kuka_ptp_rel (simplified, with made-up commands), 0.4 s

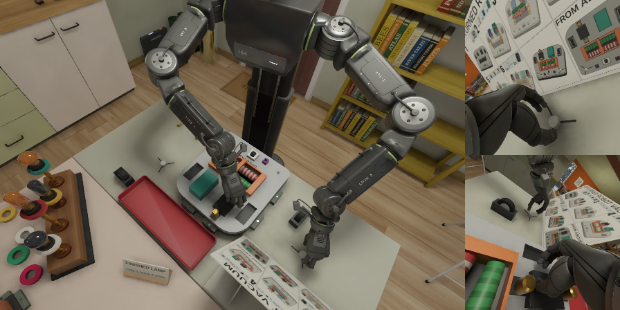R joints 76 6 -107 78 58 -36 34, 511 130 85, 0 0 -100, 58 82 0, 23, tips 7 26 103, 20 61 105, 5 62 106, -8 34 55, -18 33 50. L joints 74 61 -111 85 37 -37 80, 554 400 44, 0 0 -100, -95 -32 0, 40, tips 13 -13 104, 20 -65 105, 5 -66 105, -8 -34 55, -18 -32 50. Torso joints 812. Base. Camera 832 251 813, -52 -24 -82, -47 88 4

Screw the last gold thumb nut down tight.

R: PTP_REL {A1 0.80, A2 0.26, A3 -1.12, A4 1.48, A5 7.03, A6 2.56, A7 -11.19}
R: GRIP(36.0)
R: SET_thumb({thumb_x 4.9, thumb_y -6.4, thumb_z 1.0})
L: PTP_REL {A1 -0.02, A2 0.11, A3 0.00, A4 0.03, A5 -0.03, A6 0.10, A7 0.00}
L: GRIP(40.1)
